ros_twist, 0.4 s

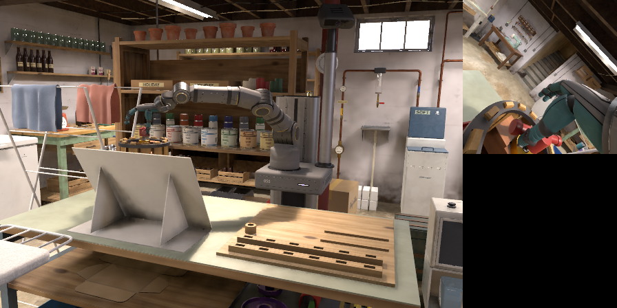R 508 -463 308, 7 -40 -91, 18 -90 41, 77, tips 11 -7 104, 18 83 105, 3 82 105. Base. Camera 1755 428 461, -91 -37 -17, -38 93 1

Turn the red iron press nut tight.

twist: {linear: {x: -0.045, y: -0.122, z: -0.003}, angular: {x: 0.00, y: 0.00, z: 0.00}}
gripper: {position: 0.074}
thumb: {thumb_x: 0.003, thumb_y: 0.006, thumb_z: 0.002}
index: {index_x: 0.000, index_y: 0.000, index_z: 0.000}
middle: {middle_x: 0.000, middle_y: 0.000, middle_z: 0.000}
cmd_vel: {linear: {x: 0.000, y: 0.000}, angular: {z: 0.000}}
